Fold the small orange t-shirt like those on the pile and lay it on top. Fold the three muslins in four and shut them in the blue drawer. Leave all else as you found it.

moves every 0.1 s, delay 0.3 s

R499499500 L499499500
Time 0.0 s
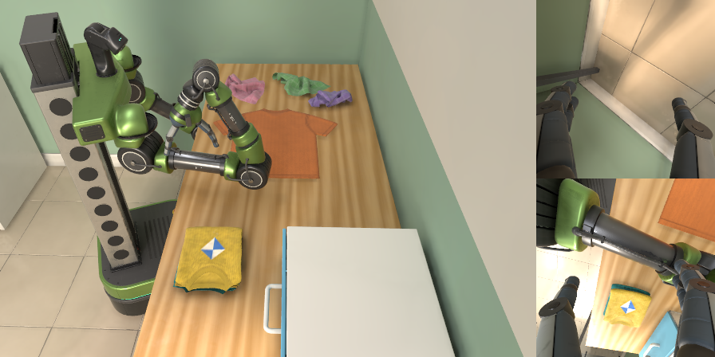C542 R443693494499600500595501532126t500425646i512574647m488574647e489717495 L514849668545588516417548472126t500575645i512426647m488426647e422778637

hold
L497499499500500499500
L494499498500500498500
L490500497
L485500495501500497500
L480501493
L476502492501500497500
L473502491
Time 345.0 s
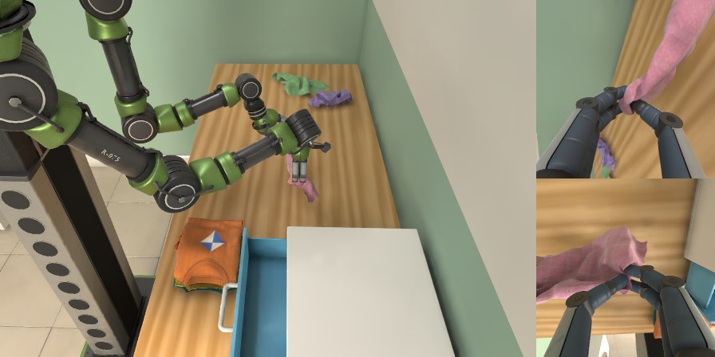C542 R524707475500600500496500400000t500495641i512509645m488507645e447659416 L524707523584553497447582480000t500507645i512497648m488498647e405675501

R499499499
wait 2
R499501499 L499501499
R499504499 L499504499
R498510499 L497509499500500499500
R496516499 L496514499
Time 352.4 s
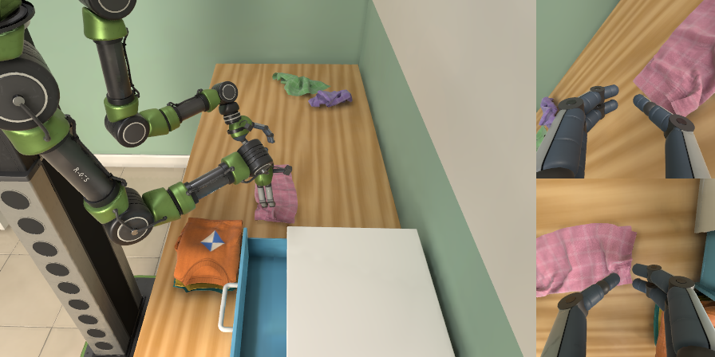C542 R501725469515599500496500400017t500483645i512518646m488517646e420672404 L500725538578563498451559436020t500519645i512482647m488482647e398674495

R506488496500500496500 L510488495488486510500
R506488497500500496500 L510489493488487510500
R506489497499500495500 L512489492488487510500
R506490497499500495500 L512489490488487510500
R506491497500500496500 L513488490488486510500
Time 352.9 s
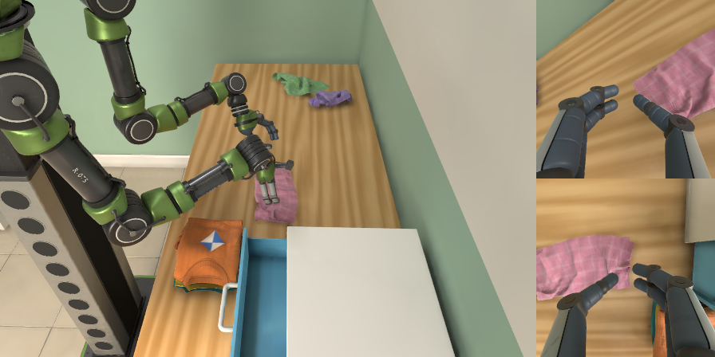C542 R504720467521598500496500400019t500481645i512518647m488518647e420672403 L503721537567574501459539418020t500519645i512482647m488482647e403675500

R506493497500500496500 L512489489489487509500
R505494497500500496500 L511490490490489507500
R504496497 L508493491492492506500
R502497498500500498500 L506495494495494504500
L503497496
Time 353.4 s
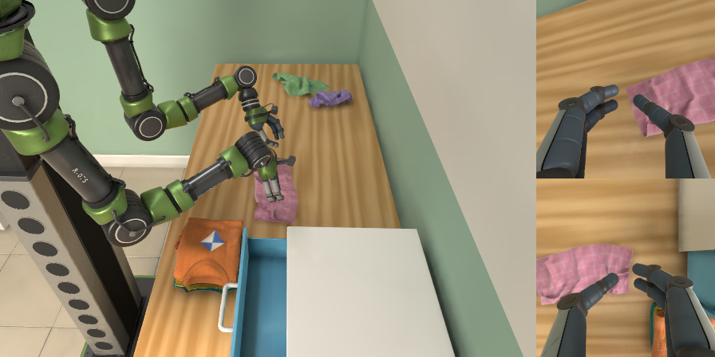C542 R507716467527596499496500400019t500481645i512518647m488518647e419672403 L509717533556583500472519406020t500519645i512482647m488482647e409675504

hold
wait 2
R498500500m500499500 L497500498499499501500i500501500m500501500
R496501501500500502500t500503499i500497499m500497499 L495501497499498503500t500499500
R493504503500501504500t500499500i500499500m500499500 L491504495499497507500
R490507504501501505500t500500501 L488507494499495511500
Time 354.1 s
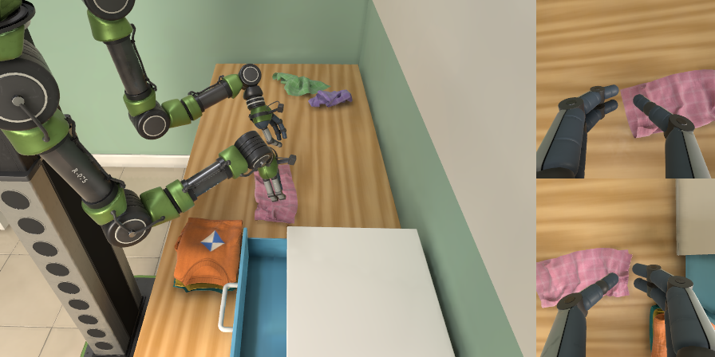C542 R509715466529596499496500400019t500481645i512518647m488518647e419672403 L511716531552585498477512403020t500519645i512482647m488482647e412675505

R487512506501501507500 L484511492498493514500
R485516507501501508500 L482515491498492516500
R485521508501501509500 L481519491497492517500
R485523508501501509500 L481523491497492518500
R485526507500502509500 L482525492498491518500
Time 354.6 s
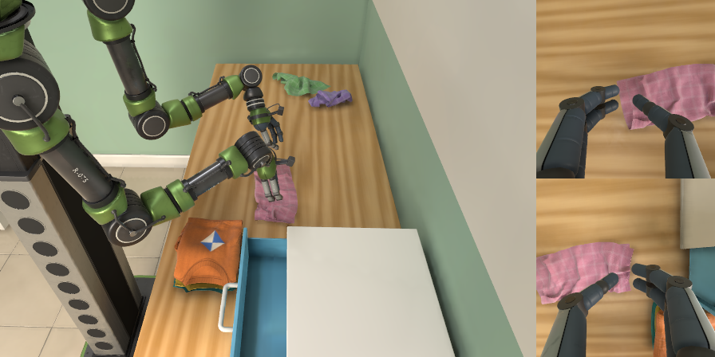C542 R506718468524597499495500400018t500481646i512517647m488517647e419672403 L507718530543590499482508402018t500518645i512483647m488483647e411675505

R485528507500502509500 L482528492499491519500
R485532507499502510500 L482531492501491518500
R485535506498502511500 L483534493502492517500
R489535504498502509500 L487535495502494513500
R493533502499501506500 L492533497501496508500
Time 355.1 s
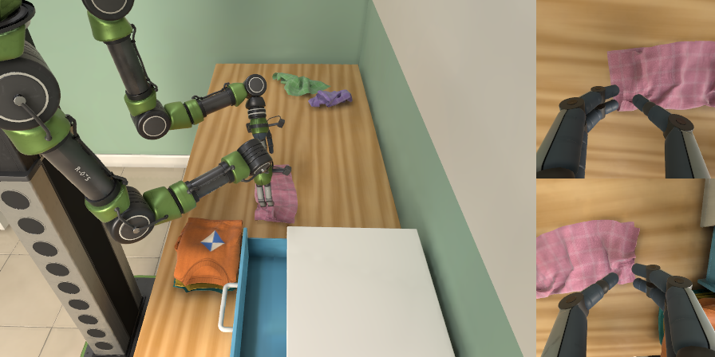C542 R500727471513599499493500400018t500482646i512517647m488517647e421672405 L500727527521598500492502400018t500518645i512483647m488483647e413674505

R497526501 L496526498501498504500
R498518500 L498517499
R499509498 L499509500
R498504496500499500500 L500503502500501500500
R498502493500498500500 L501502504500502500500
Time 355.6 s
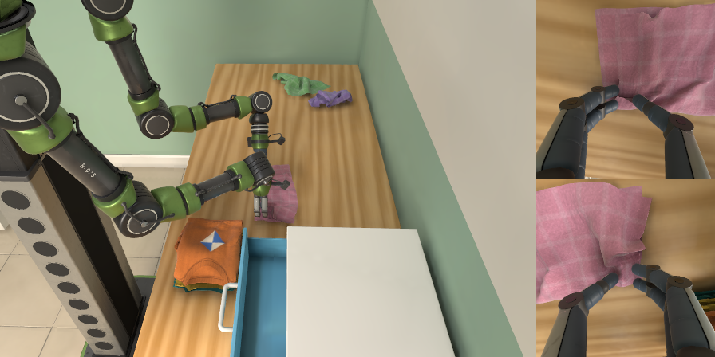C542 R495742473500600497491497400018t500482646i512517647m488517647e425670408 L494742525500600503501503400018t500518645i512483647m488483647e415674506

R498501492t500500499 L502502507500503500500
R498501491500497500500 L503502508500504500500
R498501491499497500500 L502502508501504500500t500500501
R498501491 L502502507501504500500
R498500493500498500500 L501501506m500499500
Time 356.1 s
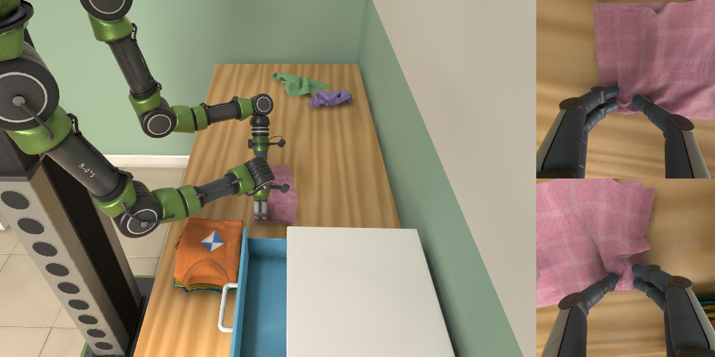C542 R495744472500600497493497400018t500482646i512517647m488517647e425670408 L495744526500600503499503400017t500518645i512483647m488483647e417674507

R499497495t500501500 L500499504
R499493497t500496500i500506500m500506500 L500495502500501500500
R499484498502500500500t500486500i500515500m500515500 L499486501499501500500
R499476499503500500500t500475500i500522500m500521500 L499476501497501498500
R500472502t500474500i500526500m500525500 L499469503498501493500
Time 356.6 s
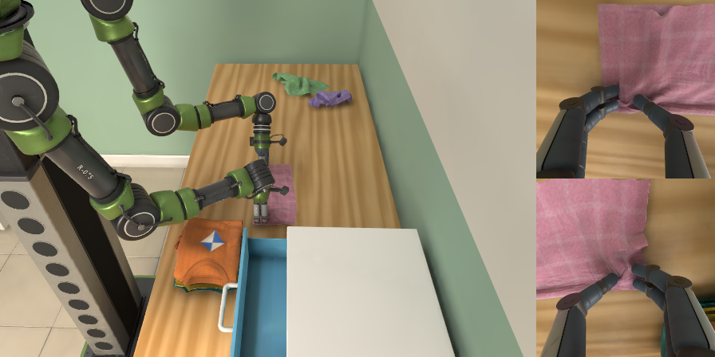C542 R495744469500600497496497400018t500481645i512517647m488517647e424671406 L496744528500600503495503400019t500519646i512483647m488483646e419674508

R502471506t500479500i500522500m500522500 L500467506499502487500
R505473512t500489500 L502468511499502483500
R508476518 L505469516500503481500
R509481522 L507472518500503481500
R510487525 L508473518500503481500
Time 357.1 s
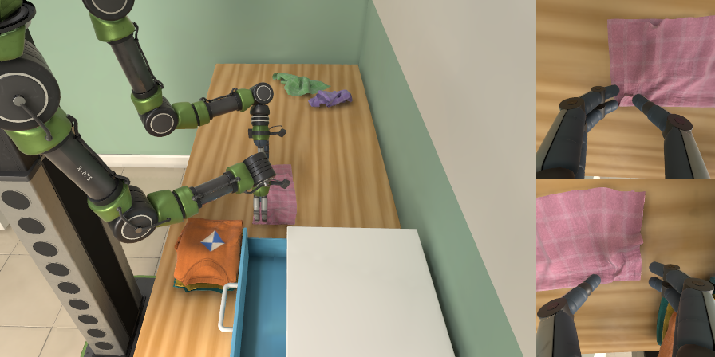C542 R495736470500600500496500400073t500453646i512544647m488543647e422671405 L496735529507600500493501400018t500518646i512483647m488483646e417674507

R511492528 L509475516496502481500
R511496532 L510475514493501482500
R511499535 L510476512490501484500
R511502537 L510478511490501485500
R511504536 L510482509490501487500
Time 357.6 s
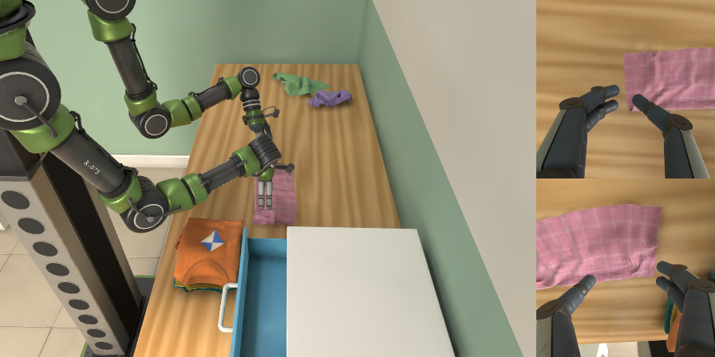C542 R499728479500600500496500400084t500449646i512550647m488550647e429669411 L500723536533594498489501401018t500518646i512483647m488483646e412674506

R510505532 L508486507492501489500
R507504524 L506490504494501492500
R504502516 L504493502496500495500
L502496501498500497500
hold
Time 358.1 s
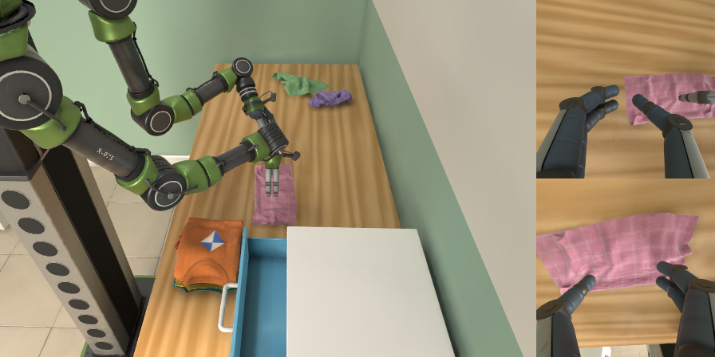C542 R504730494499600499496499400084t500449646i512550647m488550647e438662422 L505715541552584485487490401018t500518646i512483647m488483646e414674509

hold
L499499499
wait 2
R500504499
R500510499
R500518499
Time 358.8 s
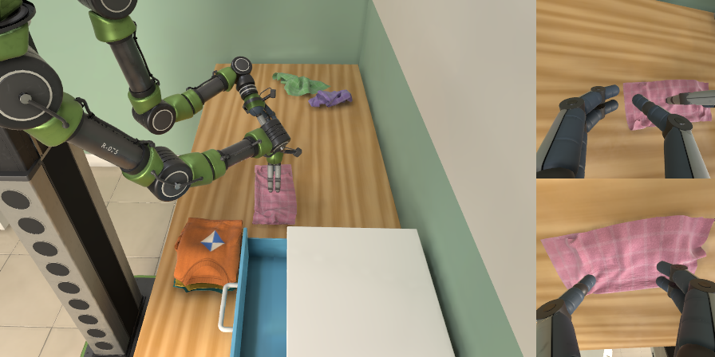C542 R506730498500600500496500400084t500449646i512550647m488550647e440659425 L506713542556581481486487402018t500518646i512483647m488483646e414674510

R500523499
R500526499499500500500
R500527499
R500523500
R499518499
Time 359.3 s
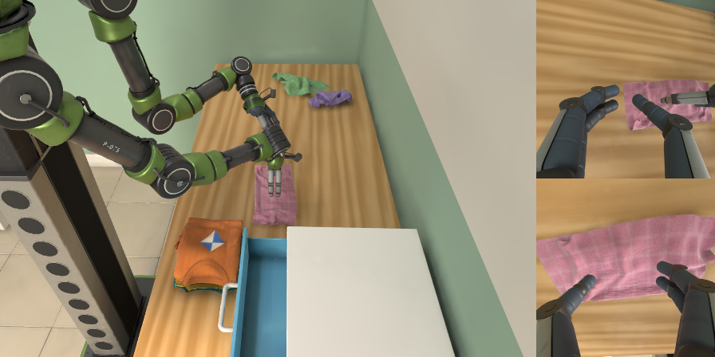C542 R506737498500600500496500400084t500449646i512550647m488550647e442658426 L506713542556581482486487402018t500518646i512483647m488483646e414674510

R499511499
hold
hold
Rt500502500i500497500m500497500
Rt500506500i500496500m500496500
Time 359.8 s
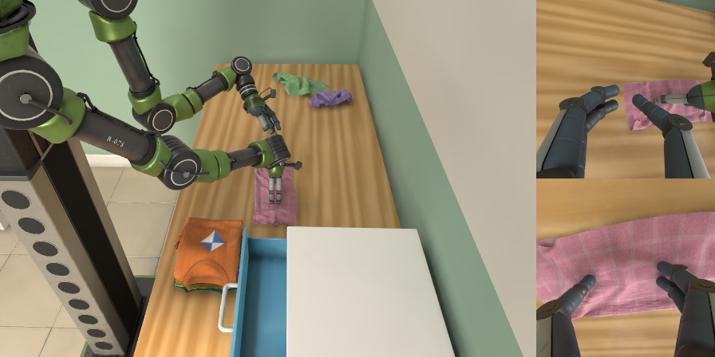C542 R506744498500600499496499400085t500449646i512551647m488551647e445655429 L506713542556581481486487402018t500518646i512483647m488483646e414674510

Rt500512500i500491500m500491500
Rt500516499i500488500m500488500
Rt500515499i500488500m500488500
Rt500511499i500490500m500490500
Ri500492500m500492500
Rt500500501i500497500m500496500 L499499499
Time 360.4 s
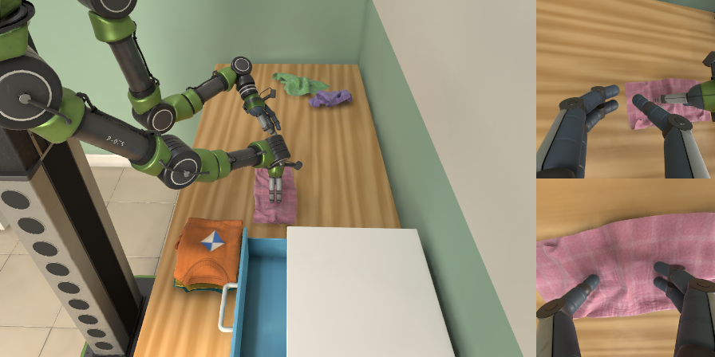C542 R507744499500600499496499400070t500457645i512545646m488545646e446654430 L506713542556581481486487402018t500518646i512483647m488483646e414674510

Rt500493501i500502500m500502500
Rt500490501i500506500m500506500
Rt500489501i500506501
Rt500490501i500506501m500506501
Rt500492501i500505501m500505501
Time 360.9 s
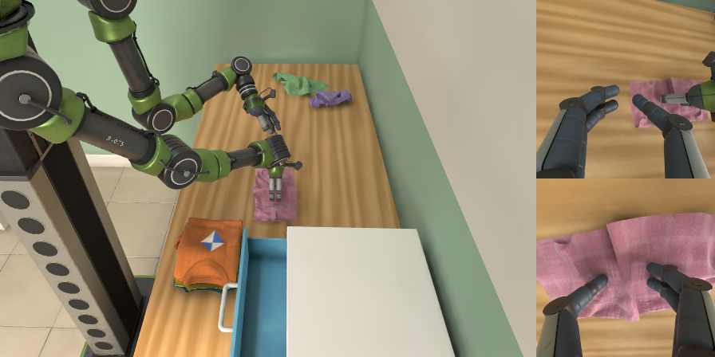C542 R507744498500600499496499400054t500466645i512537646m488537646e446654430 L506713541556581481486487402018t500518646i512483647m488483646e414674510

Rt500494500i500505500
Rt500498500i500501500m500501500
Rt500506500i500495500m500496500
Rt500515498i500489499m500490499
Rt500522497i500483498m500484498
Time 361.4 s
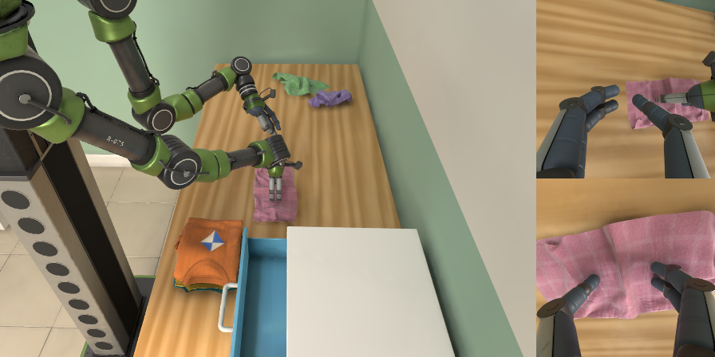C542 R507744499500600499496499400071t500454646i512543647m488543647e446654430 L506713542556581481486487402018t500518646i512483647m488483646e414674510

Rt500522496i500483498m500483498
Ri500486499m500487499
R498501499t500507500
Rt500498502i500499501m500499501
R498501499500500500500t500492503i500505502m500504502
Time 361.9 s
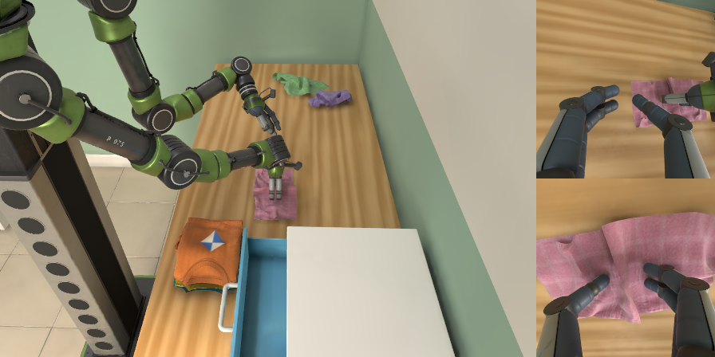C542 R506745498500600499496499400040t500473643i512529645m488530645e446654430 L506713541556581481486487402018t500518646i512483647m488483646e414674510

R498501499t500488503i500510502m500508502
Rt500491503i500508502m500506502
Rt500492502i500507501m500505501
Rt500498501i500501501m500501501
R498503498499500500500t500503500i500497500m500497500
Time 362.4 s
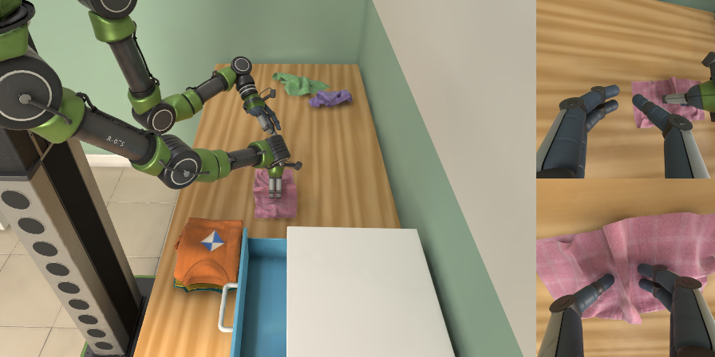C542 R506745498500600499496499400034t500474644i512526646m488526646e446654430 L506713541556581481486487402018t500518646i512483647m488483646e414674510

Rt500508499i500493499m500494499
Rt500514496i500488497m500489497
Rt500520493i500483496m500484496
Rt500518494i500485496m500485496
Rt500510497i500491498m500490498
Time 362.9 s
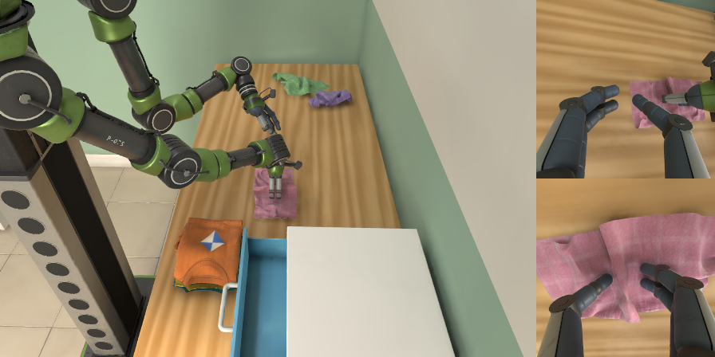C542 R506744499500600499496499400037t500473645i512528646m488528646e446654430 L506713541556581482486487402018t500518646i512483647m488483646e414674510

Rt500501502i500497501m500497501
Rt500496504i500501502m500501502
Rt500495504i500502503m500502503
Rt500496503m500502502
Rt500496502i500502502m500503502
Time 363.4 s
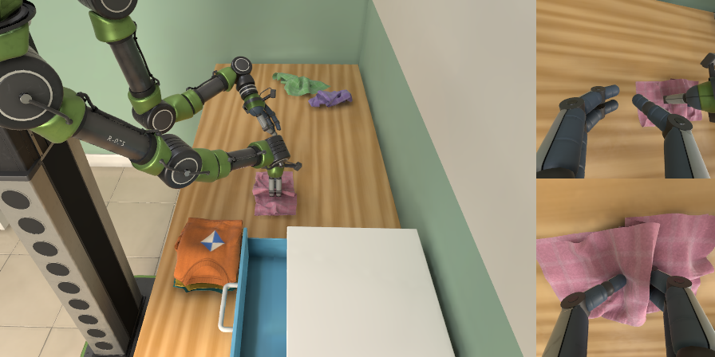C542 R506745498500600498496498400002t500492640i512512643m488511643e446654430 L506713541556581481486487402018t500518646i512483647m488483646e414674510

Rt500497502
Ri500502501
R498501498498500500500t500503500i500498500m500498500
R498501498497500500500t500511495i500492497m500491497
R498501498496500500500t500518491i500486494m500485494
R499501499i500487495m500486495
hold
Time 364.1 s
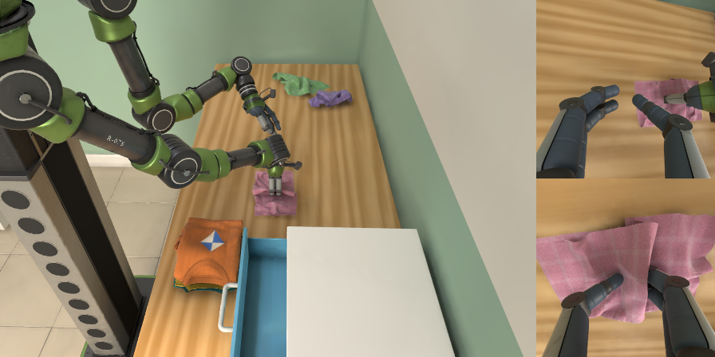C542 R506745498500600498496498400007t500489643i512512645m488513645e446654430 L506713541556581481486487402018t500518646i512483647m488483646e414674510

Rt500513494i500489496
Rm500488495
Ri500489495
Rt500514493i500488495
Rm500487495
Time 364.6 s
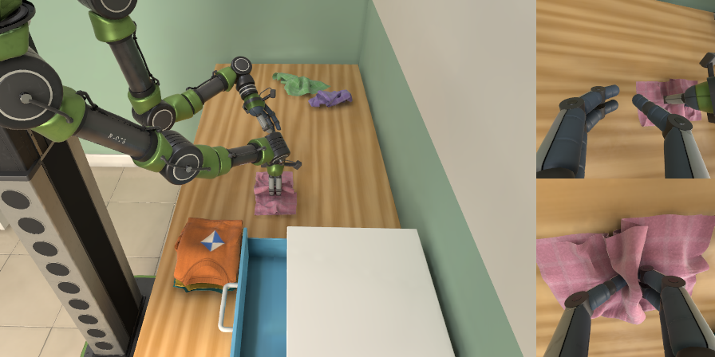C542 R506745498500600494496494400000t500495641i512507644m488508644e446653432 L506713541556581481486487402018t500518646i512483647m488483646e414674510

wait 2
R499498498
R499495498501500500500m500487494
R499489498
R499482499502500500500
R499475499503500500500t500514493i500488495
R498471498503500500500
R499470498503500500500
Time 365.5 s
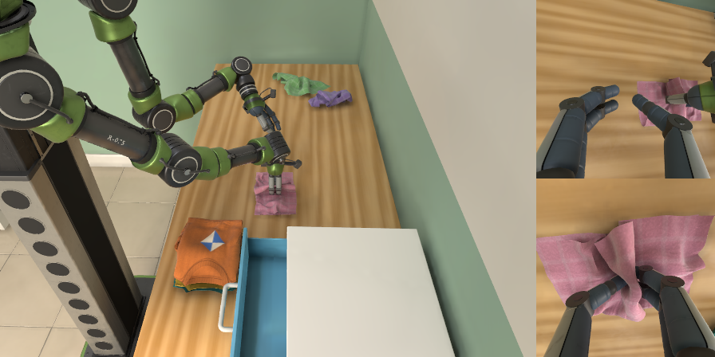C542 R506743498500600495496495400000t500495641i512507644m488508645e446654430 L506713542556581481486487402018t500518646i512483647m488483646e414674510

R499469499m500487494
R499469499502500500500
R498469498
R498469496501500500500t500515492
R498469494
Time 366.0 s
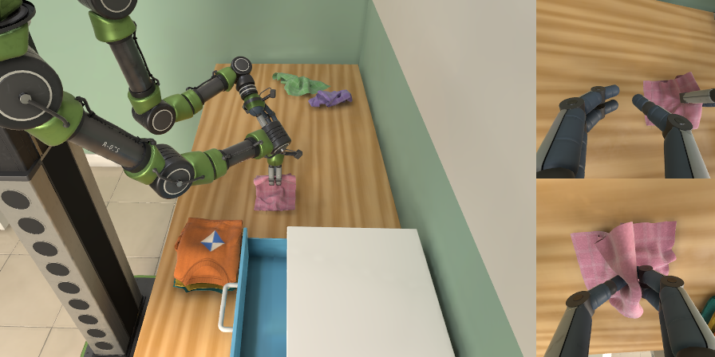C542 R506731498500600499496499400000t500495642i512507645m488508645e441658426 L506713541556581481486487402018t500518646i512483647m488483646e414674510

R498471491
R498472488
R498475486i500487494
R498479485
R498485487
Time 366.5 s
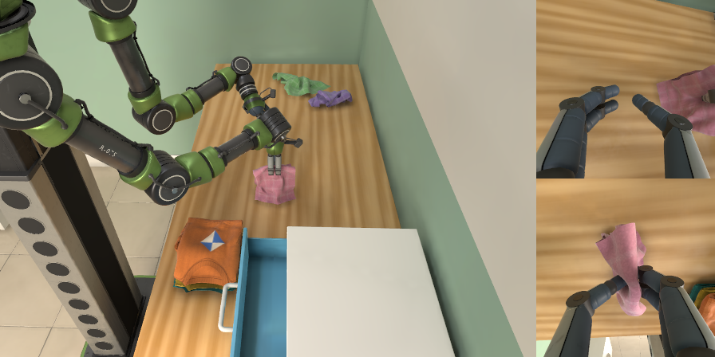C542 R506719496500600500496500400000t500495642i512507645m488508645e439661423 L506713541556581481486487402018t500518646i512483647m488483646e414674510

R498490491
hold
R499497497
hold
hold
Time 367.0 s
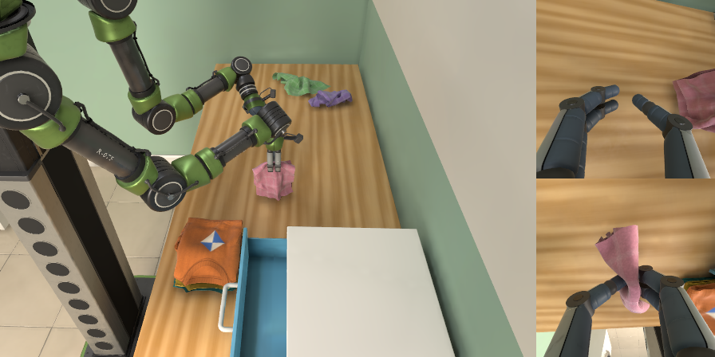C542 R505712492500600500496500400000t500495642i512507645m488508645e437663420 L506713541556581481486487402018t500518646i512483647m488483646e414674510

hold
hold
hold
hold
hold
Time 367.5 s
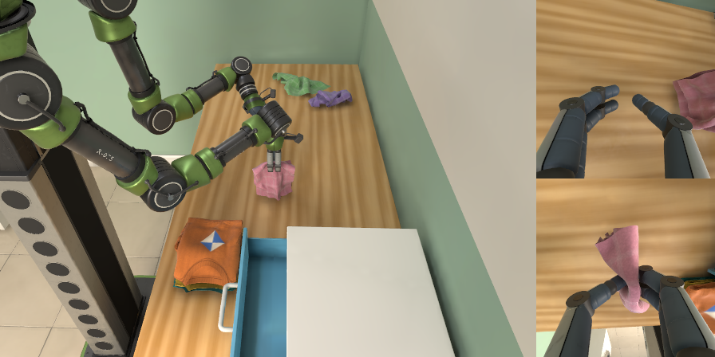C542 R505712491500600500496500400000t500495642i512507645m488508645e437663420 L506713542556581481486487402018t500518646i512483647m488483646e414674510

hold
hold
hold
hold
hold
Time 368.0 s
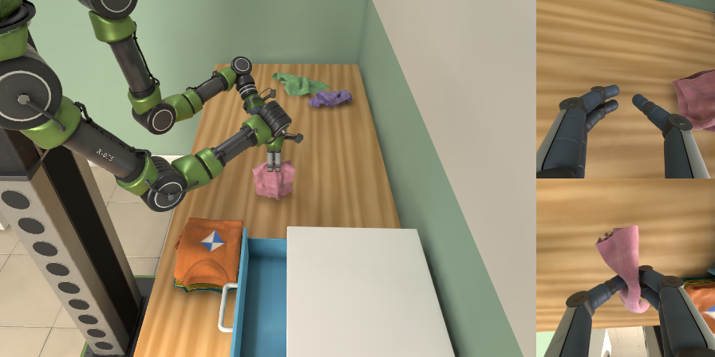C542 R505712491500600500496500400000t500495642i512507645m488508645e437663420 L506713541556581481486487402018t500518646i512483647m488483646e414674510

hold
hold
hold
R499496499e501496500 L499496499e501497501
R499490499e501490500 L499489499e501490501
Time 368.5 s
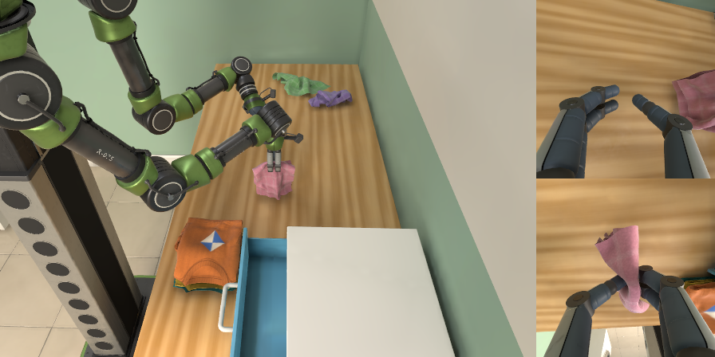C542 R505712491500600500496500400000t500495642i512507645m488508645e437663420 L506713541556581481486487402018t500518646i512483647m488483646e414674510

R499480499e501482500 L499480499e501482501
R499472499e501476500 L499471499e501476501
R499468499e501473501 L499468499e501473501
R499468499e501472501 L499468499e501473501
R499471499e501473501 L499471499e501473501
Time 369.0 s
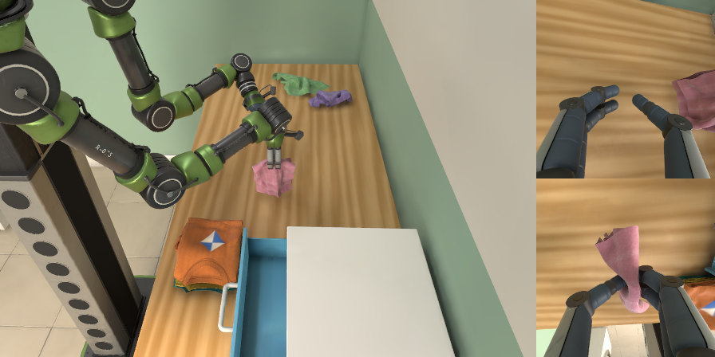C542 R506708491500600500496500400000t500495642i512507645m488508645e437660420 L506709541556581481486487402018t500518646i512483647m488483646e414672510

R499473499e501473500 L499473499e501473501
R499473499e501473500 L499473499e501473501
R499473499e501473500 L499473499e501473501
R499476499e500473500 L499476499e501473500
R499483499e500477500 L499483499e500477500
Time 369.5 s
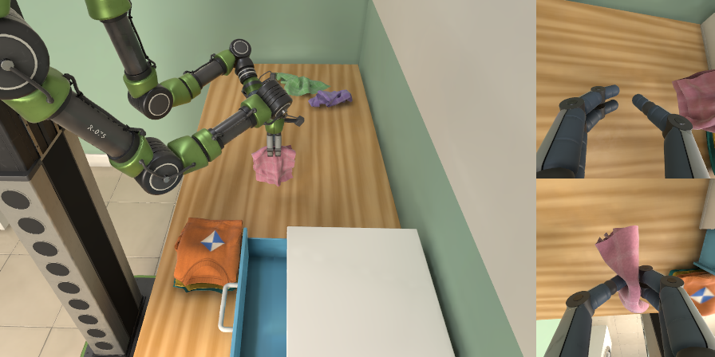C542 R505695491500600500496500400000t500495642i512507645m488508645e437649420 L506697541556581481486487402018t500518646i512483647m488483646e414660510

hold
hold
hold
hold
hold
